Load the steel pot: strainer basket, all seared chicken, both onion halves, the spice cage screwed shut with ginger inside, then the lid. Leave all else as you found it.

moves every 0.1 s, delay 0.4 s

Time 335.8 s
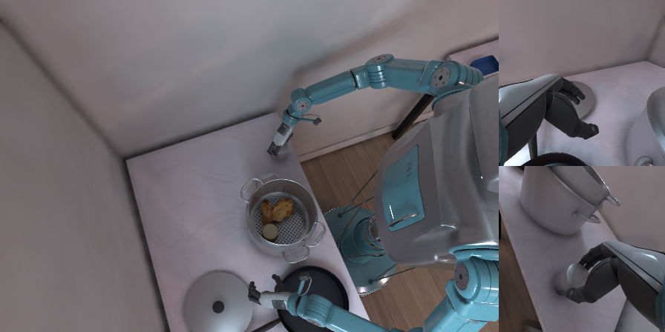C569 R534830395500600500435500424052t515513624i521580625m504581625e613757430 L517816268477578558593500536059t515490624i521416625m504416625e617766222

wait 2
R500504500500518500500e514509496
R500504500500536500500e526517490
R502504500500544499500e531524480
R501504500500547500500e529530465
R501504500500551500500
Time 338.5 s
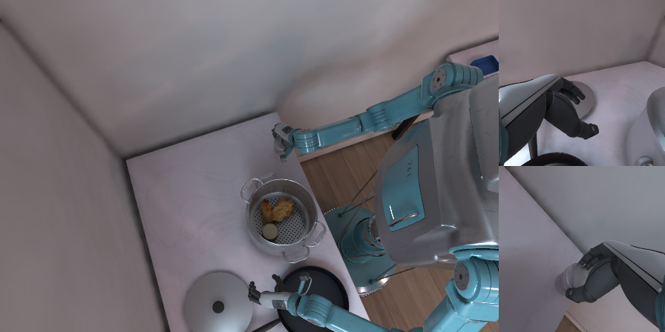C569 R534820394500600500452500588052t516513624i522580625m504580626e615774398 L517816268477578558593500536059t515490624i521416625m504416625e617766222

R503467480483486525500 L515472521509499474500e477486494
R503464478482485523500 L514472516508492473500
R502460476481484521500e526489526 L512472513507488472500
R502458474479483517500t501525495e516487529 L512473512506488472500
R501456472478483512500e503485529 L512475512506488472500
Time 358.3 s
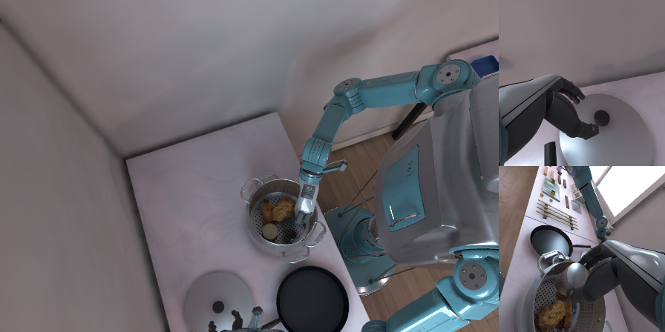C569 R547781320500600499473499404052t515514624i522581625m503581626e584754404 L484822239472582550588500548060t515491624i521415626m504415625e586755226

R501527500500501500500
R501539500
R500545500
R500549500
R500549500
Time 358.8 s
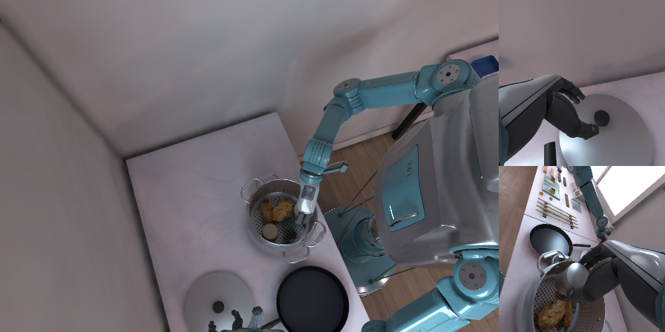C569 R547782320500600500473500404052t515514624i522581625m503581626e585754404 L484822239472582550588500548060t515491624i521415626m504415625e586755226

R501547500
R501542500
R500533500
R500524500
R500519500
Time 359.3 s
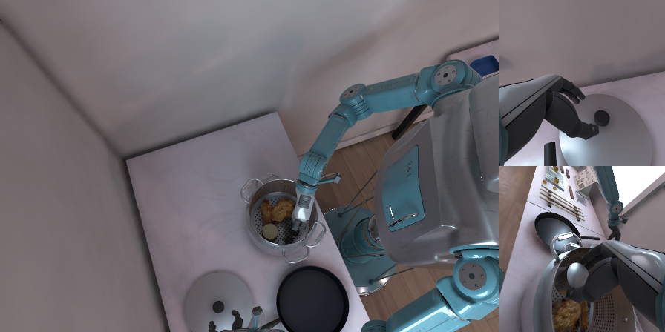C569 R548806320500600500472500404052t515514624i522581625m503581626e592761403 L484822239472582550588500548060t515491624i521415626m504415625e586755226

R500516500t500516498i498488499m502493499
R500510500t500505500i499496500m501498500
Rt500499500i500501500m500501500
Ri500502500m500502500
Rt500499500i500502500m500502500
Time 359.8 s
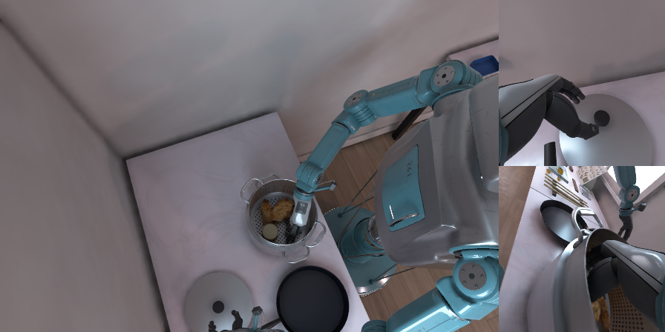C569 R548823320500600500472500404052t515514624i522581625m503581626e595765399 L484822239472582550588500548060t515491624i521415626m504415625e586755226

Rt500499500i500502500m500503500
Rt500494500i500505500m500505500
Rt500495500m500503500
Rt500497500i499502500
Ri499499500
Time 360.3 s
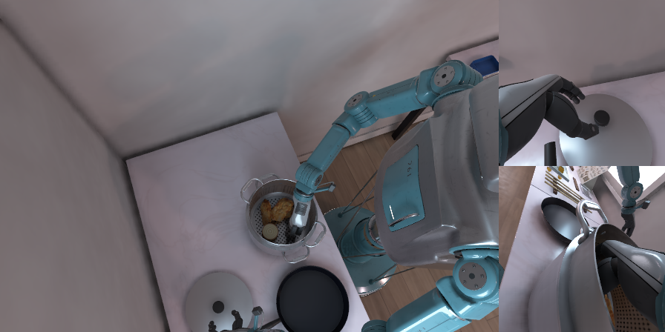C569 R548825320500600500472500404056t515512625i522583625m504583626e596765399 L484822239472582550588500548060t515491624i521415626m504415625e586755226

hold
hold
R500484500 L500491500t500498500i500501500
R500468500 L500481500t500493500i500504500m500502500e506495486
R499454500 L500478499t500498500i500501500m500500501
R500448500 L500482500t500502500m500501501
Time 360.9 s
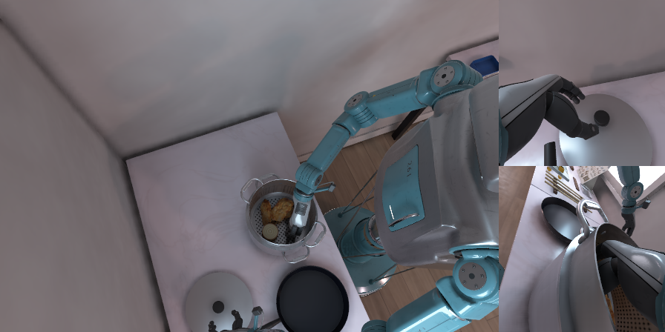C569 R548825320500600500472500404065t515507625i521586625m504587626e596765399 L484822239472582550588500548060t515491624i521415626m504415625e586755226

R501447504498504499500 L500490500t500503500
R503451509495509497500
R505459516492516495500 L500499500
R508468521490521494500
R510478525489524493500
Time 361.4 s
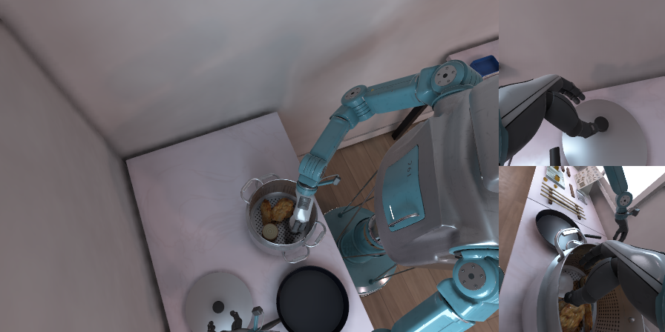C569 R548805320500600500471499404065t515507625i521586625m504587626e593762403 L484814239472582550588500548057t515489624i521417626m504416626e588753222

R510487528488525493500
R510496531488525494500
R511504532488525494500
R512509533489525494500
R512513535489525494500
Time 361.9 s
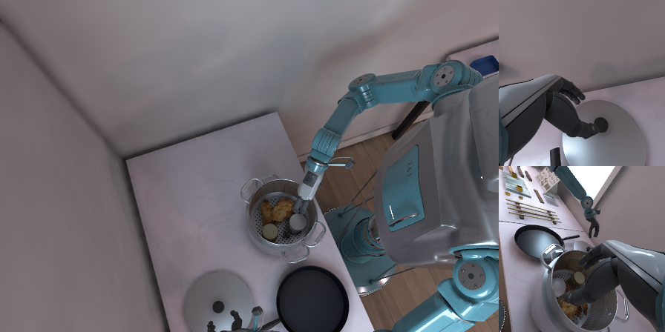C569 R551787329507598482440490421065t515507625i521586625m504587626e599761414 L484813239472582550588500548058t515489624i521417626m504417626e588753221

R511516534489525495500
R511520533489526494500
R512525532489526494500
R512530531490525494500
R512538529490525493500
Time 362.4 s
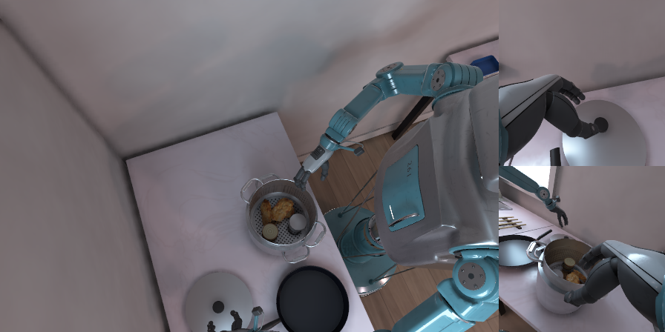C569 R557790346504591459410485459065t515507625i521586625m504587626e624763427 L484813239472582550588500548058t515489624i521417626m504417626e588753221

R511542526491525493500
R510539521493520494500
R507530515495515495500
R504517508497508497500
hold
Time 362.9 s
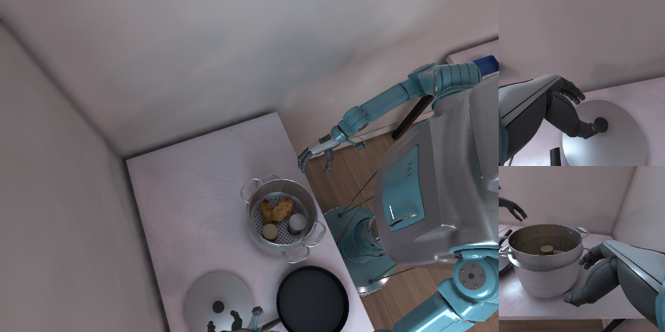C569 R562805362491582443400494506065t515507625i521586625m504587626e651763426 L484813239472582550588500548058t515489624i521417626m504417626e588753221

R500501500
hold
hold
R499502500 L500503500e501505502
R499509500e502511495 L500510500e503516505
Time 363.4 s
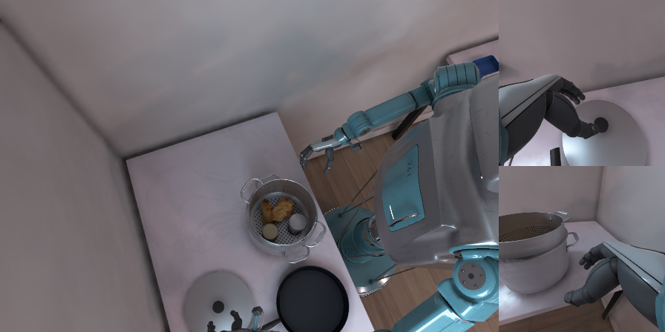C569 R564816368485579440403500524065t515507625i521586625m504587626e661765419 L484813239472582550588500548058t515489624i521417626m504417626e588753221

R500517500e503520492 L501519500e504528508
R500523500e504524492 L500524501e503533509
R500524500500501500500e503524493 L500524500e503532508
R500521500e503522494 L499519500e503530507
R500512500e503517495 L500512500e503524506
Re502508496 Le502513505
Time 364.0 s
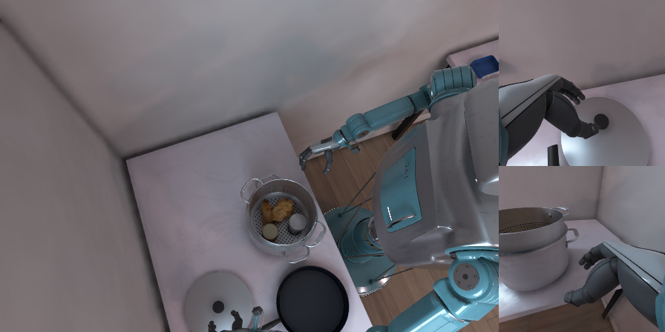C569 R564821368485579440403500524065t515507625i521586625m504587626e661769417 L485819239472582550588500548058t515489624i521417626m504417626e589759223

hold
L500500500
hold
hold
L495507508
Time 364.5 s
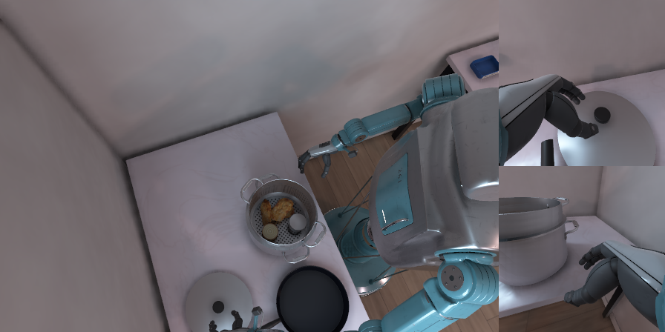C569 R564828368485579440403500525065t515507625i521586625m504587626e663779414 L484826239472582550588500548058t515489624i521417626m504417626e590772227

L490515516
L489520519
L491521516499499500500t500497500i500502500m500503500
L493518512t500491500i500508500m500509500
L495513509t500488500i500512500m500513500
L498508505500500500500t500489500i500512500m500513500
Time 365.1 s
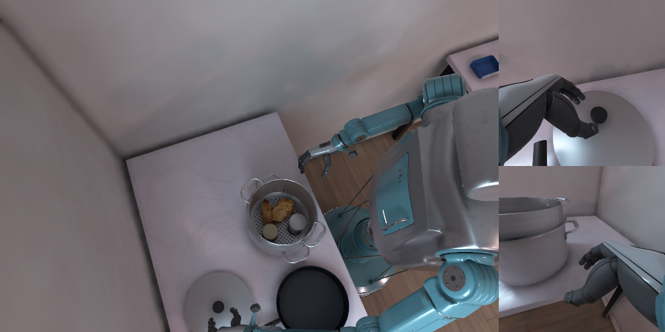C569 R564828368485579440403500525065t515507625i521586625m504587626e663778414 L482829242472582551588500548058t515489624i521417626m504417626e587772230

Lt500491500i500506500m500506500
Lt500502500i500503500
Lt501489497i500510497m500504498
Lt502474492i499519494m501509496
Lt503463486i499525491m501512495
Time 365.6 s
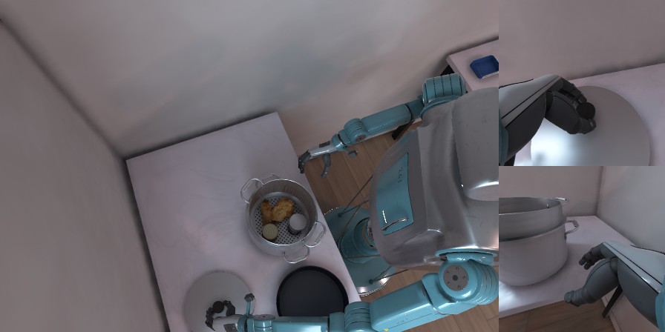C569 R564828368485579440403500525065t515507625i521586625m504587626e663778414 L479837248472582550587500549035t515479624i521428626m504429626e581771238

hold
Lt503464486i499527491m500512496
hold
Lt503466487i499526491m501510496
Lt503470490i499523493m501508497
L498494502t502476493i500519495m501506498
L496484506t502479494i500517495m501505498
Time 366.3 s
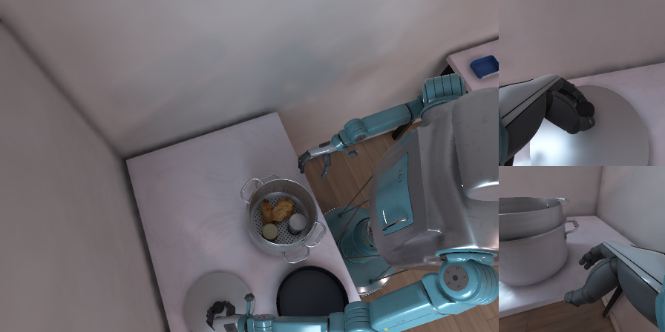C569 R564828368485579440403500525065t515507625i521586625m504587626e663778414 L479837248472582550587500549029t515476624i521430625m504434625e581771238

L497473512t502481495i499516496
L501465516500501500500t503483496i499514497m500504499
L507458518t504484496m500503499
L512453519500501500500t504483496
L516451519500502501500
L517450520t504482496i498515496
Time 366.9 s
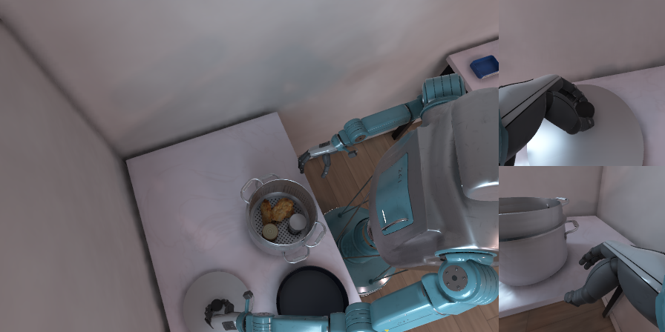C569 R564828368485579440403500525065t515507625i521586625m504587626e663778414 L478831251472582550587500549029t513476624i522430626m504434625e583772237

L517451520501502500500
L517451520
L519454523500503500500e499497495
L522457527500503500500e498497497
L526464531500504500500
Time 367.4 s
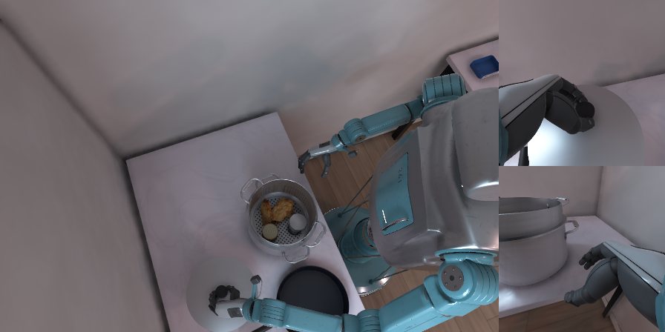C569 R564828368485579440403500525065t515507625i521586625m504587626e663778414 L484808260473582550588501547030t514477624i522430626m504434625e590776233

L530473536
L533483539501503500500
L535492541501504499500
L535499541500504499500
L535502541500504500500
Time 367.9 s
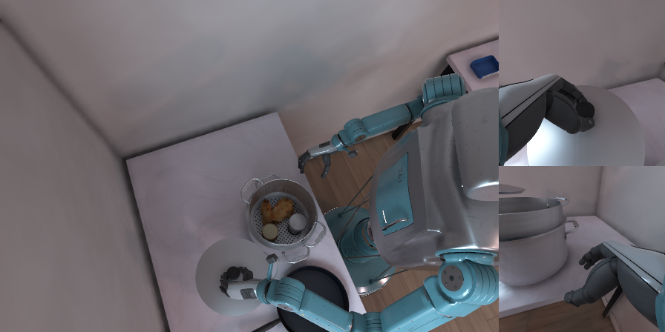C569 R564828368485579440403500525065t515507625i521586625m504587626e663778414 L495786273475582551590501544030t514477624i521430626m504434625e591775232

L534502542500503500500
L533502543500503500500
L532501543500503500500e507509523
L532501543500503500500t505482495e506507523
L528499539500503499500e502504520
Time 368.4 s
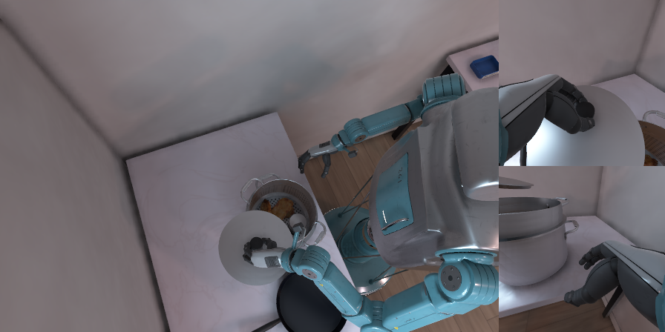C569 R564828368485579440403500525065t515507625i521586625m504587626e663778414 L512782295478582553592500539030t514477624i521430626m504434625e595781240

L522498531501503499500e496500512
L514498520t503480495i499516496e493498504
L506499508500501500500t503479494i499517495m500504498
L501499501
hold
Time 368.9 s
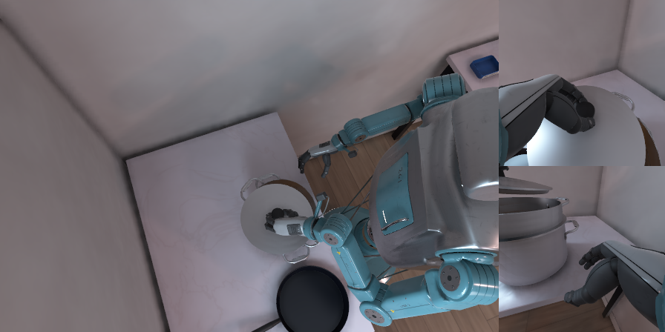C569 R564828368485579440403500525065t515507625i521586625m504587626e663778414 L528783318480582553594500535030t516477624i521430626m504435625e598785252

Lt504478494m501503499
L500500500
L501506499504500500500
L503513499508500501500
L503515499
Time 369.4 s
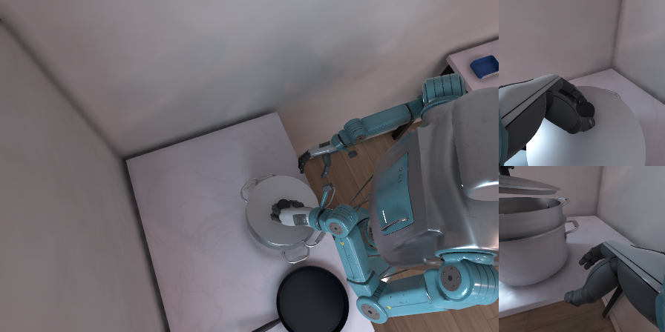C569 R564828368485579440403500525065t515507625i521586625m504587626e663778414 L531783323481582554594500533029t515477624i520430626m503435625e597785253

L501513499503500500500
L500511500501500500500
L500510500
L500509500
L500509500
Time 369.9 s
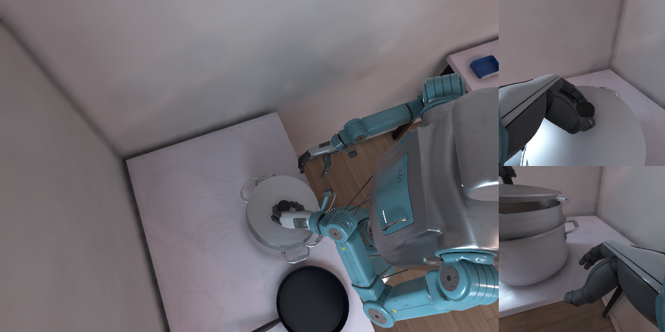C569 R564828368485579440403500525065t515507625i521586625m504587626e663778414 L532787323481578560595498533029t515477624i520430626m504435625e602786250

L500505500
Lt503479494i500517495
hold
hold
L501503500t501489498i499509498m500501500
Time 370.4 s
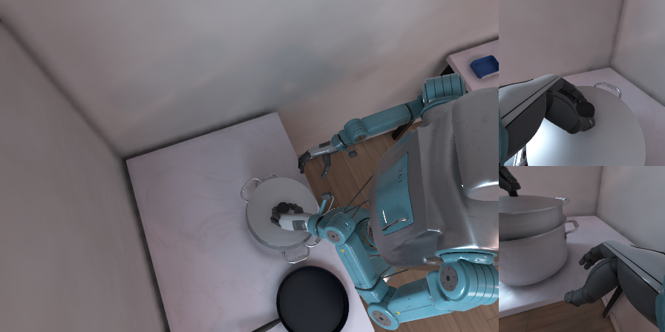C569 R564828368485579440403500525065t515507625i521586625m504587626e663778414 L532793323481577561595498533029t516477624i521430626m504435625e605787249

Lt499500500i499500500m499500500
Lt500501500i499499500m500499500
L500503500t500502500i500499500m500498500
Lt500502500i500499500m500497500
Lt500502500i500498500m500496500
Lt499507500i500492500m500486501
Lt499512500i500487499m500481501
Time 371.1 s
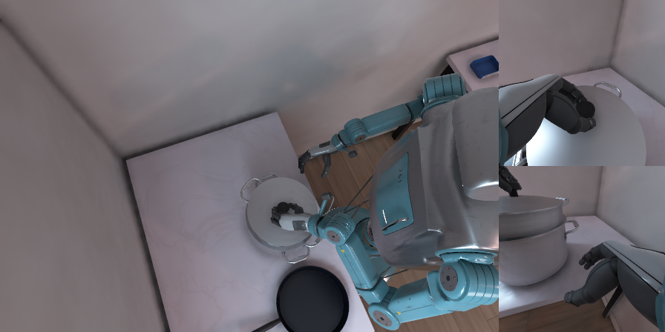C569 R564828368485579440403500525065t515507625i521586625m504587626e663778414 L532793323480577561595498533033t516478624i521428626m504434625e606787249

Lt499509500i500491499m500478500
Lm500482499
Lm500488499
Lm500495500
L500494497m500500501
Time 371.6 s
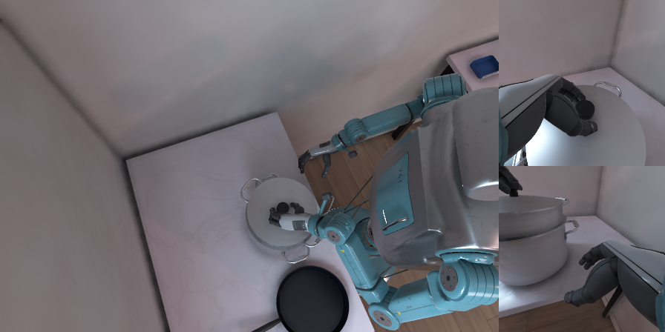C569 R564828368485579440403500525065t515507625i521586625m504587626e663778414 L532794323480577560595498533054t515488624i521417625m504420625e606787249

L501484493m500503501
L497478485m500507501e488495490
L491478475499501500500m500508500e485491481
L485481467498503500500m500506500
L482482461498503500500
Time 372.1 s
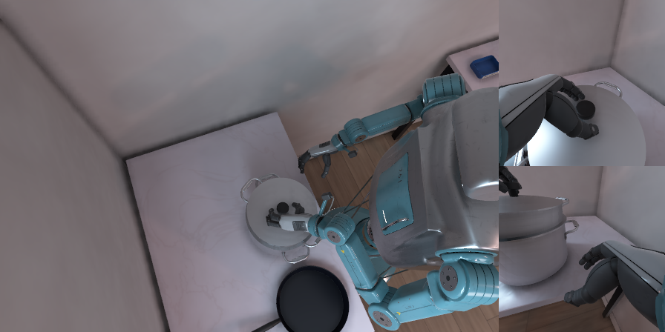C569 R564828368485579440403500525065t515507625i521586625m504587626e663778414 L532792322481577560595498533065t515491624i521415625m504406625e606787249

L481484459499503500500
L480484459499503500500
L482486464498502500500
L486489472
L492494483499501500500
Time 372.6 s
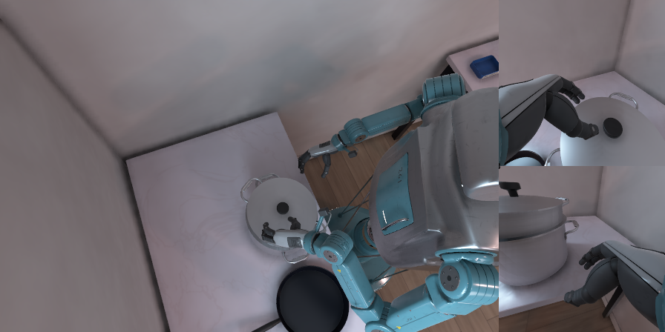C569 R564828368485579440403500525065t515507625i521586625m504587626e663778414 L526782306483579559596499530061t515491624i521415625m504415625e600782238

L497497493
hold
L500500500
hold
hold
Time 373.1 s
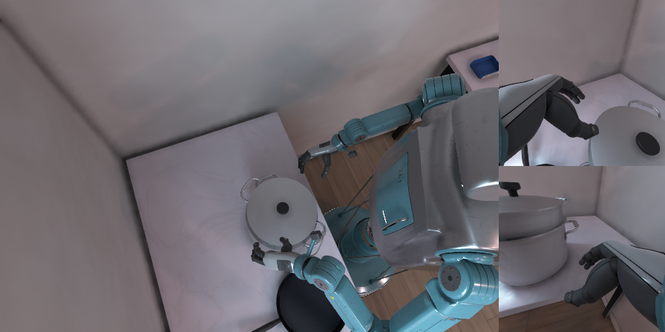C569 R564828368485579440403500525065t515507625i521586625m504587626e663778414 L520776292485580558596499526060t515491624i521415625m504415625e597775226

hold
hold
hold
hold
hold
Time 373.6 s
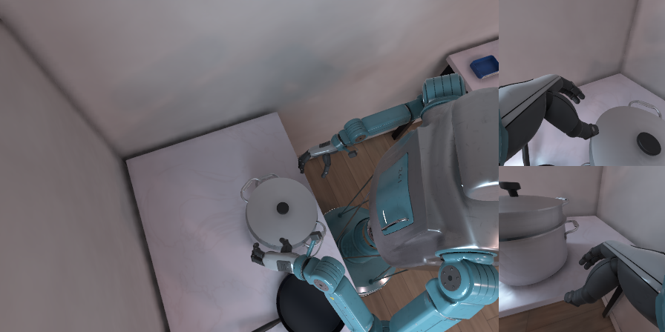C569 R564828368485579440403500525065t515507625i521586625m504587626e663778414 L520776291485580558596499526060t515491624i521415625m504415625e597775226

hold
hold
hold
hold
hold
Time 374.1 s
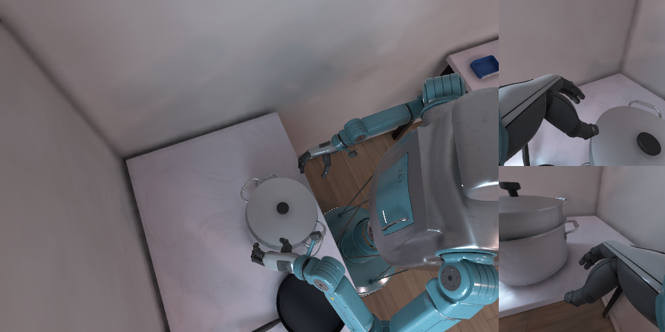C569 R564828368485579440403500525065t515507625i521586625m504587626e663778414 L520776291485580558596499526060t515491624i521415625m504415625e597775226

done
